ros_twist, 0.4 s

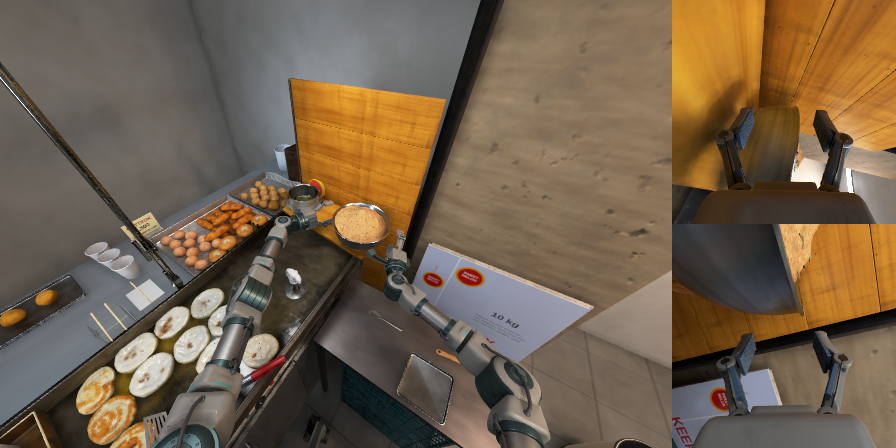R 767 26 963, 98 16 -8, 12 -27 96, 74. L 830 310 972, 78 -62 -9, 20 12 97, 76. Base. Camera 130 31 1591, 69 26 -67, 35 -94 0

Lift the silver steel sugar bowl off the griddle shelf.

right_twist: {linear: {x: 0.019, y: 0.075, z: 0.002}, angular: {x: 0.00, y: 0.00, z: 0.00}}
right_gripper: {position: 0.074}
left_twist: {linear: {x: -0.019, y: -0.081, z: -0.002}, angular: {x: -0.01, y: 0.00, z: -0.01}}
left_gripper: {position: 0.076}
cmd_vel: {linear: {x: 0.000, y: 0.000}, angular: {z: 0.000}}
